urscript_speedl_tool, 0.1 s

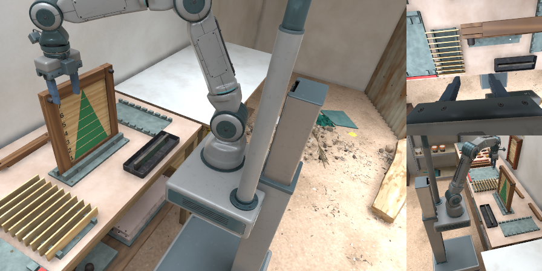R -352 443 734, 2 100 0, 46 0 89, 60. Base. Camera 827, 6 60 80, 99 -10 0

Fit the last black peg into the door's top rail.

speedl(in_tool([-0.074, -0.001, -0.110, 0.00, 0.00, 0.00]), a=5)
rq_move(116)
set_base([0.000, 0.000, 0.00])
